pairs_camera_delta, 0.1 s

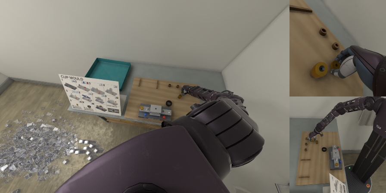R 342 -35 862, 0 47 88, -2 -88 47, 24, tips 13 20 104, 18 57 105, 4 56 105, -10 50 102, -23 52 92. Base. Head -28 62. Camera 769, 0 -47 -88

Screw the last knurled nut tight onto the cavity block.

position x=+0 y=-1 z=-3 grip=-15 thumb thumb_x=+1 thumb_y=+11 thumb_z=-2 index index_x=+0 index_y=-8 index_z=-2 middle middle_x=+0 middle_y=-4 middle_z=-1 ring ring_x=+0 ring_y=+0 ring_z=+0 little little_x=+0 little_y=+0 little_z=+0 | base forward=+0 left=+0 turn_left=+0.0
